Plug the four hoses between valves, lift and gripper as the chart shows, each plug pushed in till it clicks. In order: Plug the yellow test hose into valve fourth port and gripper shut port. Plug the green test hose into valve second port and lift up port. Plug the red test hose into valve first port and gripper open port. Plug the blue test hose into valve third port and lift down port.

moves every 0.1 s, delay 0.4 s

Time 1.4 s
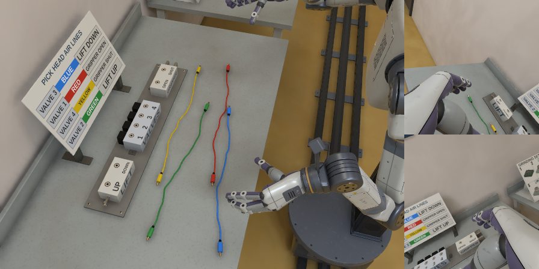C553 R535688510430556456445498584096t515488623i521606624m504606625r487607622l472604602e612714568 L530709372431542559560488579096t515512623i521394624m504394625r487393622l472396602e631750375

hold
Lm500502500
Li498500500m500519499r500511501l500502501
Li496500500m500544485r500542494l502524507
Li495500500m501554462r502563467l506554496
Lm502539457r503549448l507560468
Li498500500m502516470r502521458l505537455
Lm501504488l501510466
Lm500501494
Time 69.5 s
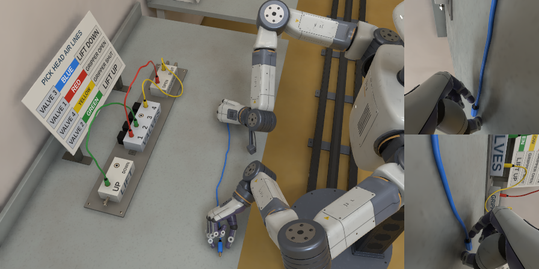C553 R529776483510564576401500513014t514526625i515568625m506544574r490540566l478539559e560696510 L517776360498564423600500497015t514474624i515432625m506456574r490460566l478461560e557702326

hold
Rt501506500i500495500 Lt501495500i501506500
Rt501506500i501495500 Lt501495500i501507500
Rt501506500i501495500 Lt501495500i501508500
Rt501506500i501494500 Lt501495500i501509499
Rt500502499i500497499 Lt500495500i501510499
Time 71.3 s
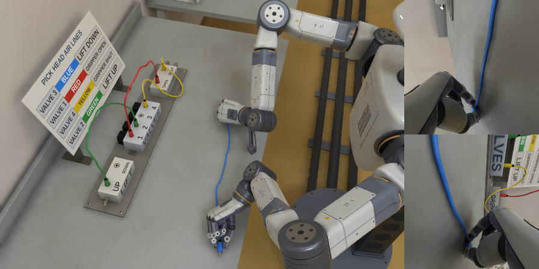C553 R529775483510564576401499513001t515536625i516560626m506544569r490540560l479540555e560696510 L517775360497564423600501497000t515464624i516441626m506456569r490460561l479460555e557702326

R497484499499500500500t502511496i502489496m500501498l500501499 L498487501m500500497r499499498l500499499
R495478499497503503500t501508497i501492497r500501499e504485505 L495479504503499501500t502485495i503518494
R493477499494506506500t501508498r500501500e505485507 L492475507506498502500t501490497i501512496m500499498r500499499l500499499
R490478499491508510500 L488474509510496503500t501492498i500511497r500498499l500499499
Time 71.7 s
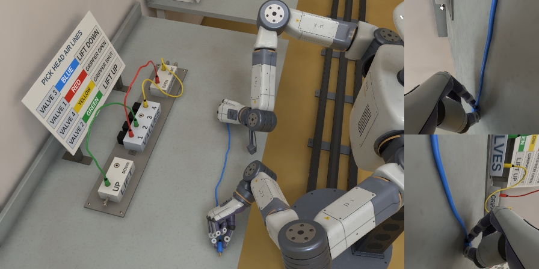C553 R529775483510564576401500513001t515536624i516560626m507544564r490541557l478541552e560696510 L517775360498564423600500497000t515464624i516441626m507456566r490459558l479460553e557702326

R487478498489509512500 L484475512513494504500r500499500
R484479498489510513500 L480477514516494505500t502491497m500500501e503489499
R482480498489511513500 L478479516517494505500t502490497i502510497e501493501
R480482497488511513500 L477481517517494505500e500495501
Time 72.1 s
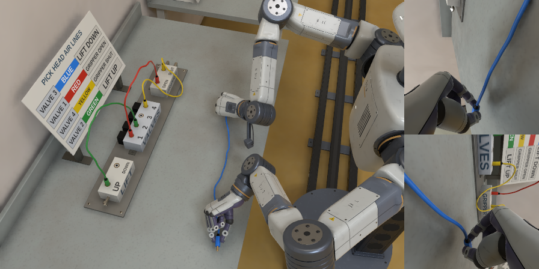C553 R527767482510569572402495518002t515535624i516560625m507545563r490542556l478542551e561691512 L515767362498568427600502499001t515464625i516441626m507455563r490458556l478459551e558699324

R479484497488511513500 L477484517517493505500
R478486497488511513500 L475486518517493506500
R478488497488510513500 L475487519517494506500
R477489496488510513500 L475489519517494506500
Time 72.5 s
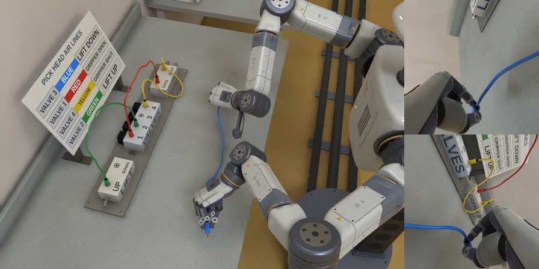C553 R520759481506581559408482534002t515535625i516559625m507545563r490543556l478542551e563688515 L507759369499582443599508509002t515465625i516441627m507455563r490457556l478459551e559695323

R477489496488511513500 L475489519516494506500
R477490496488511514500e499502498 L474491519516493505500
R477492497488511514500 L474492519517493505500e495501507
R476493497488510513500 L474493519517494506500
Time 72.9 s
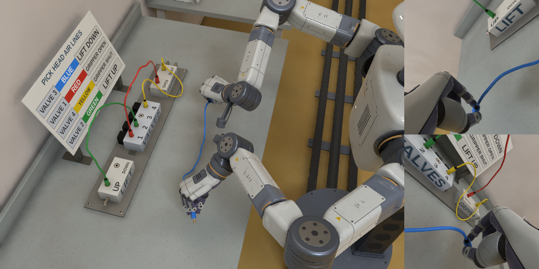C553 R511754479498590544418474551002t515535625i516559625m507545563r490543556l478542551e564689517 L497754377496593464597512520002t515465625i516441627m507455564r490457556l478459551e558695324

R476494496488510513500 L474493519517494506500t501489496i501511496
R476495496488510513500 L474495519517494506500
R476495496488511514500 L474496519517493506500t501489497
R475496497488511514500 L474497519517493506500t501488496i502513496m500500499
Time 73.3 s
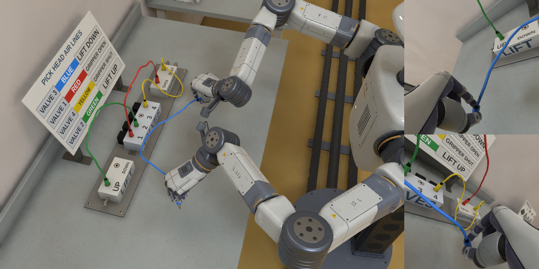C553 R501750477487595529432470567002t515535625i516560625m507545563r490543556l478542551e563690516 L486750385492599485594512532002t516465625i516441627m507455564r490457556l478459551e556696328

R476497497489511513500t501510497 L474498519517494506500t501489497i502511497e493506511
R476498497489510513500t502511496i502490497e496506491 L474498519517494506500t501488496i502513496
R476498496488510513500t502513495i502488496 L474499519517494506500t501486496i502515495
R475499496488511514500t501508498i501493498 L474500518517493506500t501488496i502513495r500499499
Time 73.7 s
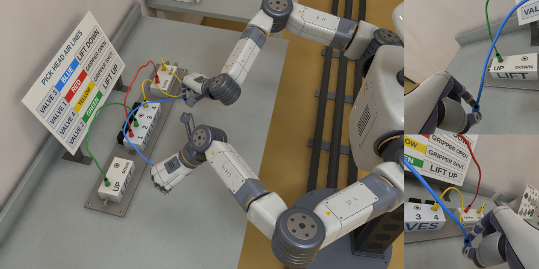C553 R491748475473595516449471581002t515535625i516560625m507545563r490543556l478542551e562693515 L476748394485599507589511543002t516465624i516441626m507455564r490457556l478459551e553699331

R475501497488511513500t501508498i501491498 L473501518517493506500t501486496i503515495
R475502497488510513500t501510497i501490497 L473502519517494506500t501484495i503516494
R476502498488510514500t501509497i501491497r500501499 L473503519516494506500t501486495i502514495
R477503497488510514500 L473504519514494505500t501485495i502516494
